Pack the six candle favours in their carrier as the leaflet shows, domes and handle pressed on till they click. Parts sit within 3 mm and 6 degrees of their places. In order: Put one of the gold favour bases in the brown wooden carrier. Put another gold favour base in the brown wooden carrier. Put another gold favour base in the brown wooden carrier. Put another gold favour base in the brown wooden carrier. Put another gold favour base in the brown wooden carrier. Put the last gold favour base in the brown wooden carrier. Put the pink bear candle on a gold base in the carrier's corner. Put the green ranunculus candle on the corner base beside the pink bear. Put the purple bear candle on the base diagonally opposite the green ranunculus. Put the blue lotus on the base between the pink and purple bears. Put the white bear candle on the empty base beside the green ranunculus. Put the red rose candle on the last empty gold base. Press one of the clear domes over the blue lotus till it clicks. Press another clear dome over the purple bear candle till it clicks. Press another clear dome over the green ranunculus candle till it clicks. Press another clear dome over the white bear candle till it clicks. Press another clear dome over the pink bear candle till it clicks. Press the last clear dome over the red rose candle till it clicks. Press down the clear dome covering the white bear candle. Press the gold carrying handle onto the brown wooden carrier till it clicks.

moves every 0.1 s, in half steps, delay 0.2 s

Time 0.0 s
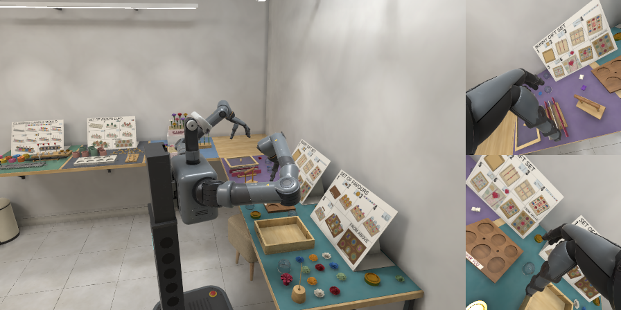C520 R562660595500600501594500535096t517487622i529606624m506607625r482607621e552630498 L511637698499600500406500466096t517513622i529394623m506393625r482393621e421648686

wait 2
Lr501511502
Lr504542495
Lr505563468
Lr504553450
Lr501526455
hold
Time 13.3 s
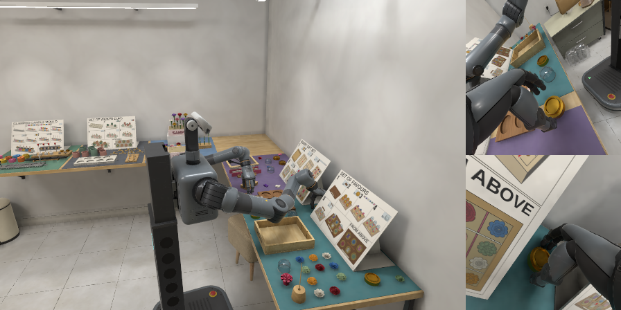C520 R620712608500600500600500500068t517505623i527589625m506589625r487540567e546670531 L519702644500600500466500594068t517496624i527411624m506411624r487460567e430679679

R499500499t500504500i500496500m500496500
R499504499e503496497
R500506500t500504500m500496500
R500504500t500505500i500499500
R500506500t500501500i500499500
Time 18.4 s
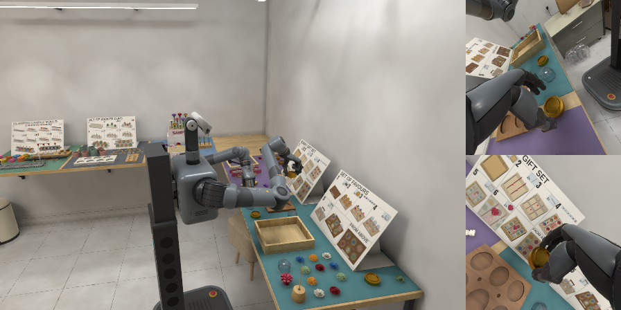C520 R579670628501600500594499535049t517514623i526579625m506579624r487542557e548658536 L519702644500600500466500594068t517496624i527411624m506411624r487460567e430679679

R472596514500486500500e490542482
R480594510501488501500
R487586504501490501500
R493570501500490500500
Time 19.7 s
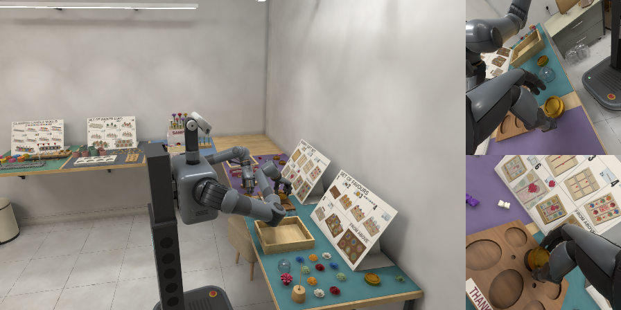C520 R570705632501600498587500550049t517514623i526579625m506579624r487542557e543675531 L519702644500600500466500594068t517496624i527411624m506411624r487460567e430679679

R497510505484500491500
R498512504488500492500
R497508505
R495504507500500500500
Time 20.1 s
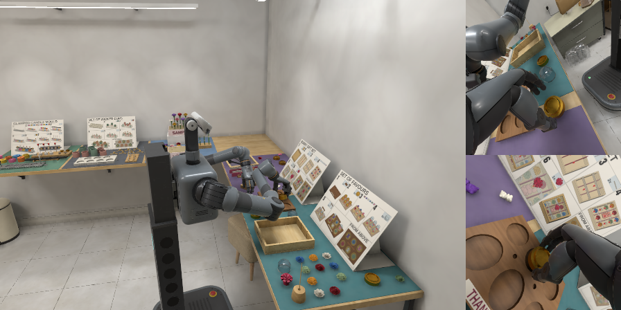C520 R570707634509598484587500550049t517514623i526579625m506579624r487542557e542672538 L519702644500600500466500594068t517496624i527411624m506411624r487460567e430679679

R499502501514500506500e504506480
R502504493526500514500
R505504490525500516500
R503504492518500511500t501510499i500495499m500495499r500501499
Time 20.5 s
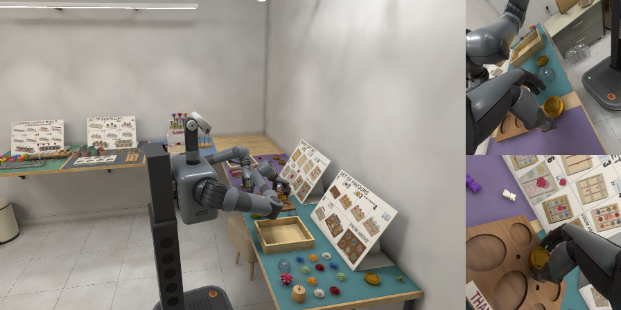C520 R569708635509599486587500550049t517514623i526579625m506579624r487542557e542672538 L519702644500600500466500594068t517496624i527411624m506411624r487460567e430679679

R502502496510500505500t500504500i500498500m500498500r500500499
Rt500499500i500501500m500501500r500499500
Rt500499500i500501500r500499501
Rt500498500i500502500m500502500
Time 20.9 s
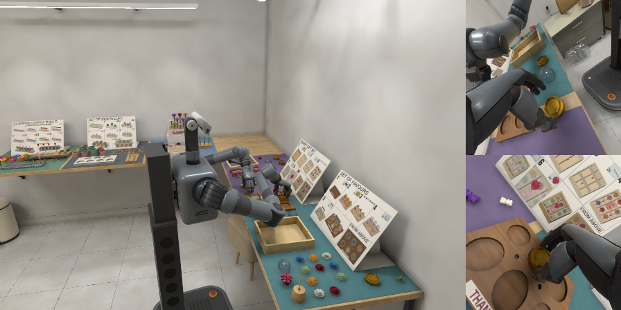C520 R570708634501600500587500550049t517513623i527579624m506579624r486543557e543676531 L519702644500600500466500594068t517496624i527411624m506411624r487460567e430679679

Rt500498500i500502500m500503500
Rt500495500i501506500m500505500r500500501
Rt500496500r500499505
Ri501506500r500499505
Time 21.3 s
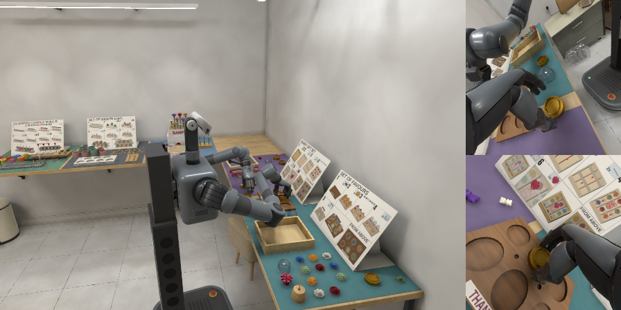C520 R570709634500600500587500550054t517511623i527581625m506582625r487542557e543676531 L519702644500600500466500594068t517496624i527411624m506411624r487460567e430679679

Rr500499506
Rr500500505
Ri500499500r500500504
Ri500498500
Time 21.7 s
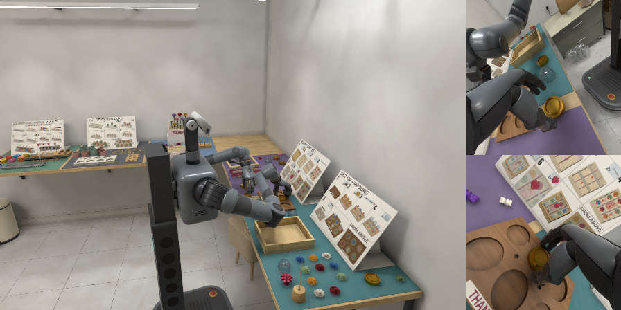C520 R570709634501600500587500550063t517507623i527588625m506585624r487540563e543676531 L519702644500600500466500594068t517496624i527411624m506411624r487460567e430679679

hold
hold
Ri500499500 L501508499
L503516497
L503528495
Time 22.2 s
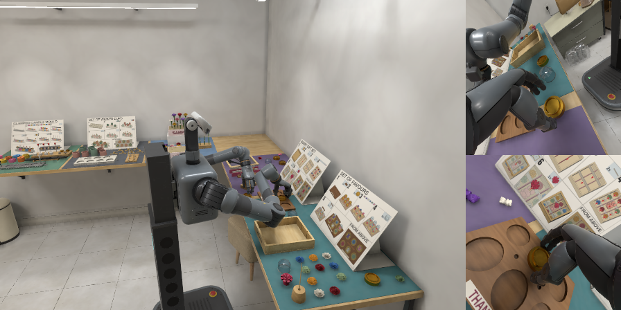C520 R570709634501600500587500550062t517507623i527587625m506586624r487540567e543676531 L519702644500600500466500594068t517496624i527411624m506411624r487460567e430679679

L502536496
L501536499
L500532500
L500518500
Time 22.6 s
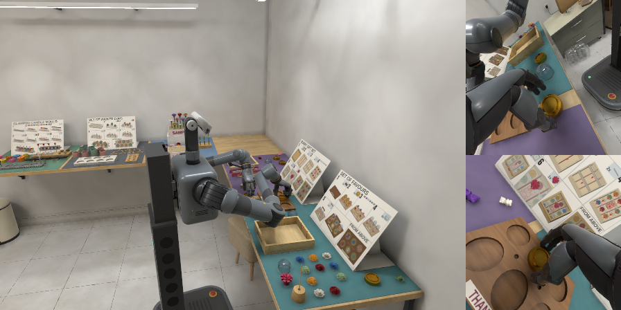C520 R570709634501600500587500550062t517507623i527586625m506586625r487541567e543676531 L520708643500600500466500594068t517496624i527411624m506411624r487460567e429680678

hold
hold
L500500500t500497500i500505500m500503500
L500502500i500503500m500501500
L500504500t500493500i500505501m500503500r500500499
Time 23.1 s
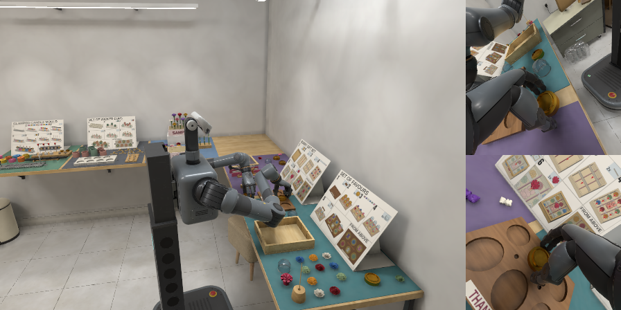C520 R570709634501600500587500550062t517507623i527586625m506586625r487540567e543676531 L520712643500600500466500594068t517496624i527411624m506411624r487460567e428681678

L500506500t500499500i500501500m500501500r500500501
L500506500t500495500i500504500m500503500r500500499
L500506500t500501500i500500499m500502500r500500501
L500500500t501500500i500499500
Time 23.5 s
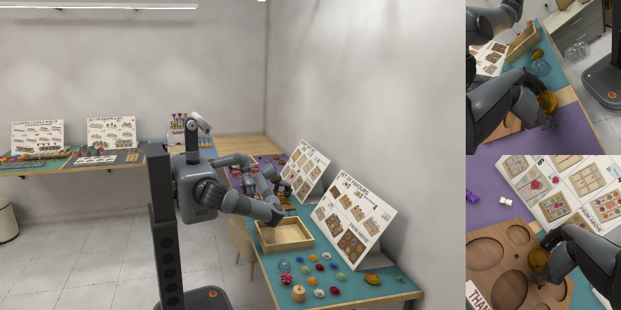C520 R570709634501600500587500550062t517507623i527586625m506586625r487540567e543676531 L520713643500600500466500594060t517491624i527416625m506414624r487460566e428682677

Lt501500500m500502500
Lt500499500
Lt499500500
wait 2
L500496500
L500492500t500497500i500503500m500503500
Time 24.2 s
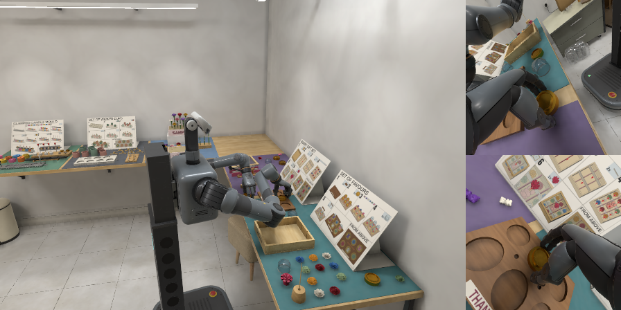C520 R570709634501600500587500550062t517507623i527586625m506586625r487541567e543676531 L520713643500600500466500594059t517491624i527415624m506416624r487460567e428682677

Lt500495500i499505500m500505500
Li499505500m500505500
Lt500496500i500505500m500505500
Lt500499500i500501500m500501500r500500499
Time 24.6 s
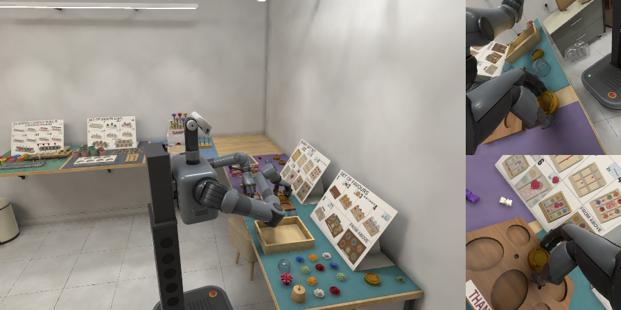C520 R570709634501600500587500550062t517507623i527586625m506586625r487541567e543676531 L520712643500600500466500594053t517488624i527418624m506419624r487460567e428681678

Lt501493500i500503500m500502500r500500498
Lt501488499i500505500m500503499r500500497
Lt501486499i500506500m500505499r500500497
Lt501486498i499508499m500507498r500500497
Li499509499m500507499r500500497
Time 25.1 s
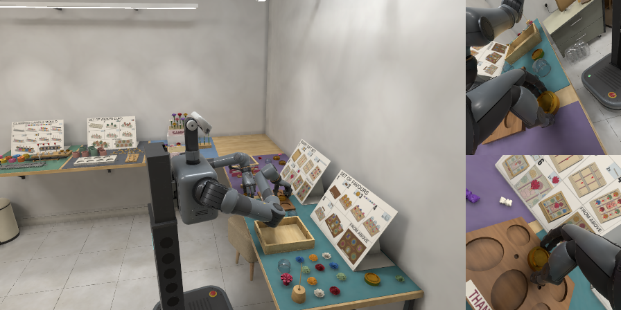C520 R570709634501600500587500550062t517507623i527586625m506586625r487541567e543676531 L520712643500600500466500594049t517486624i527419625m506421624r487460565e428681678

Lr500500497
Lr500500497
hold
R500498500 Lr500499497
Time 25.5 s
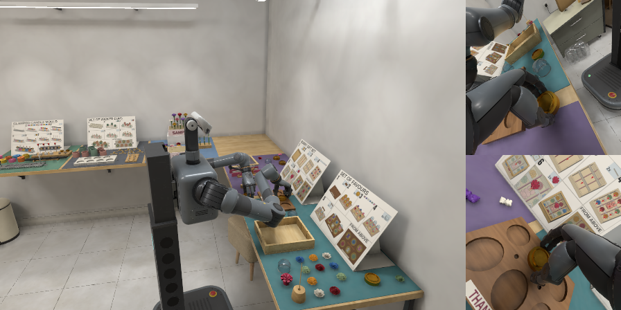C520 R570709634501600500587500550062t517507623i527586625m506586625r487541567e543676531 L520712643500600500466500594048t516486624i527420625m506422624r487460561e428681678

R500486500
R496470496500502500500 L500496500
R477458477501510499500 L500484500r500499498
R462452454501518499500t500498500i500503500m500503500 L503470497501502501500
R466456429500526500500t500497500 L516456488501506501500
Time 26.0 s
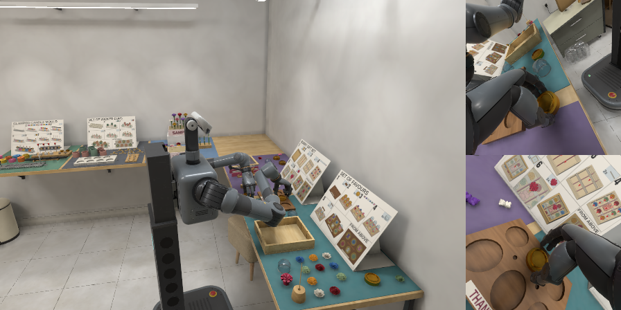C520 R569706633501600500587500549062t517507623i527586625m506586625r487541567e543675531 L520712643500600500466500594048t516486623i527420625m506422625r487459558e429681678

R479462414499534501500m500503500 L535448482500508500500
R491470412499538501500 L555458475500510500500
R501478416500538500500e501508465 L570476470500510500500
R506484422497536500500e500506467 L577492466500510500500
